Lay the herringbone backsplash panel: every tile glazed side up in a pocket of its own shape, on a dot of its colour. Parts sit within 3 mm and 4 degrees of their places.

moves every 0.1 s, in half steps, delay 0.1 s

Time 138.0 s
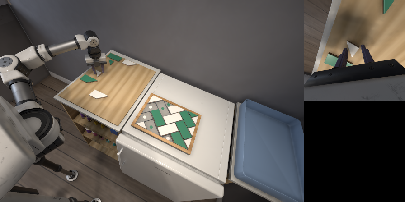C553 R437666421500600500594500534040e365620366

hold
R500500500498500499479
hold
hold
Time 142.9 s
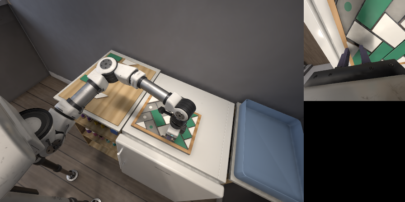C553 R546661318500600500541500591030e470608366

R498514499
R500512500
R501508498
R501506498
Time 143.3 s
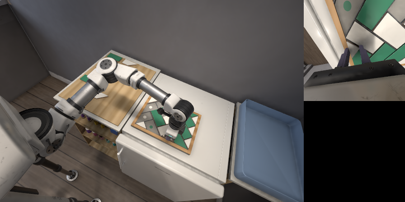C553 R546664318501600500542500591030e469610367

R500504500
R500504500
hold
hold
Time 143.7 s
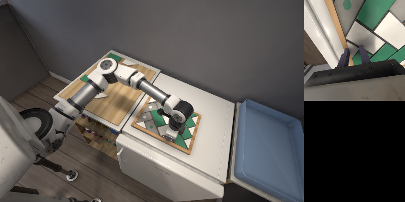C553 R546665318501600500542500591030e470610367

R500502500500500500510
R500502500500500500507
hold
hold
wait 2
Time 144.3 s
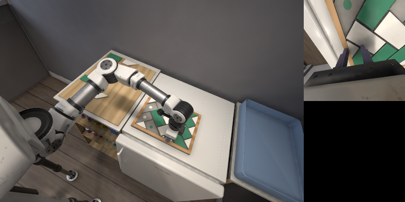C553 R546665317501600500542500591037e470610367

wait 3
R499490502
R499476502
R496460505
R491454514500500500521
R477462538
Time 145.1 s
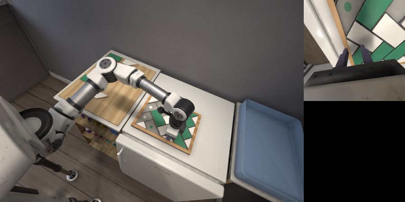C553 R546660318501600500542500591037e469608366

R464474563
R448488587
R439496601
R435500606
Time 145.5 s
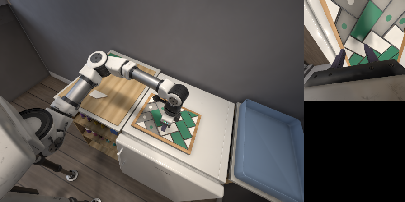C553 R538654331501600500542500591058e457606372

R434500608
R434500610
R434500610
R434500610
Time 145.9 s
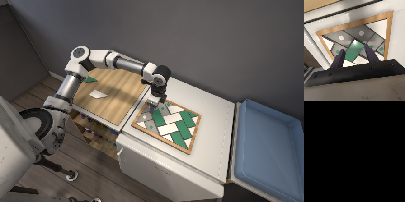C553 R524654355502600500542500591058e437608380

R434500610
R434502610
R435502610
R435500610
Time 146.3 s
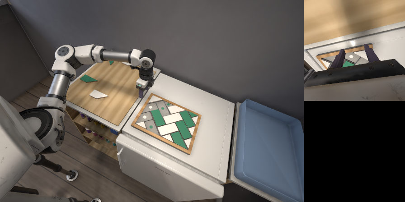C553 R509654379501600499542500591058e419612383

R434500608
R434500610
R435500610
R435500610
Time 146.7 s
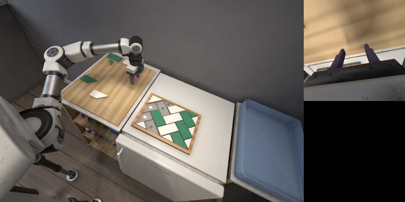C553 R493654406501600499542500591058e406615383

R434500610
R434502610
R435504610
R435508610501500503500
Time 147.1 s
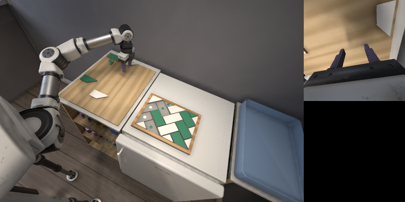C553 R480654427501600499542500591058e403616382

R435514610
R439520606
R442524600
R454520583
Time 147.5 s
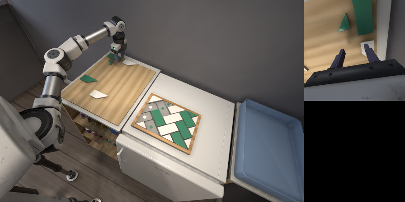C553 R465657450500600498542501591058e408618384

R466516562
R482510538504500501500
R493506519
hold
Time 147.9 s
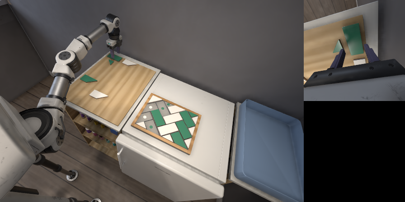C553 R456661464500600499542501591058e418619385

hold
hold
hold
hold
R500510500
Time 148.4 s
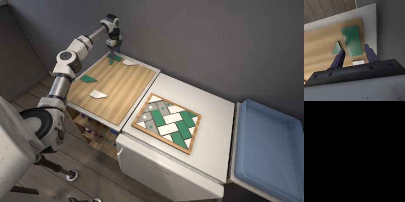C553 R457661465500600500542500591058e418619385

R501518498
R501524498
R500522500
R500516500
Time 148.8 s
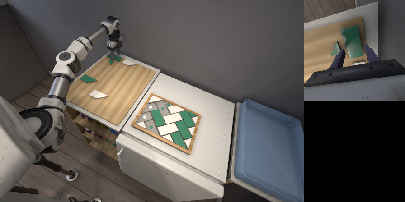C553 R457664465500600500542500591058e417621385

R500510500
hold
hold
R500500500501500498479
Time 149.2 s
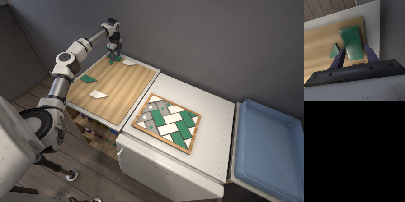C553 R457667465500600500542500591058e416622385

hold
hold
hold
hold
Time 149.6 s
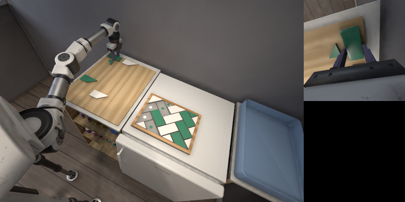C553 R456667465501600500542500591048e415622385

hold
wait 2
R500488500
R500472500
R504452495499496502500
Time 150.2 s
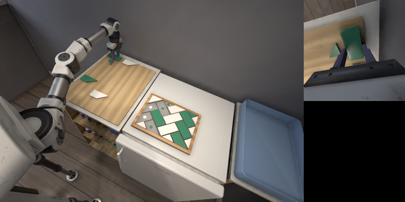C553 R457664465501600500542500591047e416621385

R511444487499490502500
R528452466500476500500
R547468443500462500500
R562484420500448500500
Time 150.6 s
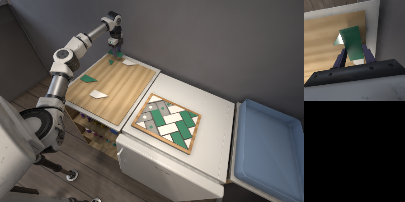C553 R461655459500600500529500596047e416617384

R575496406498440499500
R580500400498434499500e480502497
R581500398498432499500e496502500
R583500398498432499500
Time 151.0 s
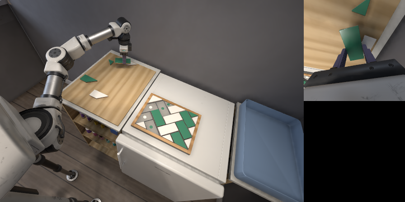C553 R477653440500600501484499599047e409615383

R583500398498432499500
R583500398498432499500
R582500400500434500500
R582500400500434500500
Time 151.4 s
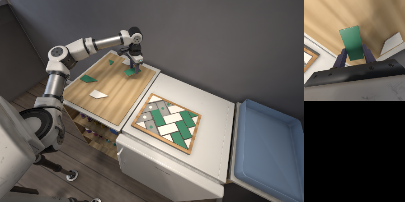C553 R495653418500600500438500578047e413613383

R582500400498432499500
R582500400498432499500
R582504400500432500500
R582510400500432500500
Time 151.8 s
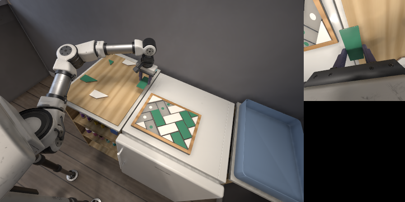C553 R513654396500600500408500538047e423609382

R580514400500434500500
R578520405500436500500
R573522412500438500500
R559522428500450500500
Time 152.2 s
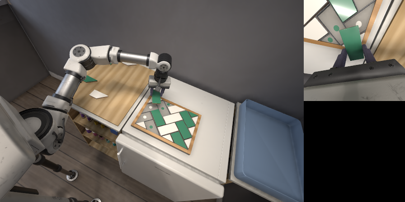C553 R531657375499600500401499490047e439606379

R544518446500462500500
R525510467499476497500
R513504483499488497500
hold
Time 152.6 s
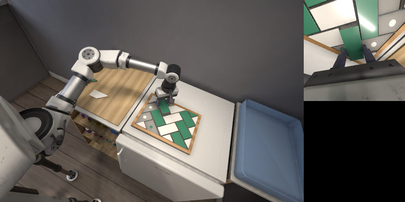C553 R539661364500600500406500465047e449605375

hold
R500500500
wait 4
R500506500497500501500
R501514498
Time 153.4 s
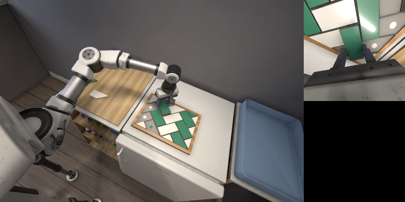C553 R540661364500600500406500465047e450605375

R501516498
R500514500
R500510500498500499500
R500508500e500514504
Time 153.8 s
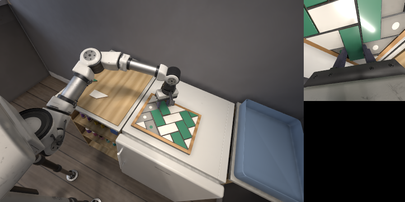C553 R540664364499600499406499465047e450606376

R500506500
R500504500
hold
hold
R500502500500500500510
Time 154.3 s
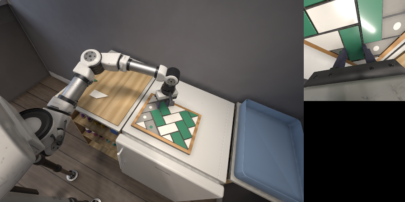C553 R540665364500600498406499465047e450608376

R500502500500500500508
hold
hold
hold
hold
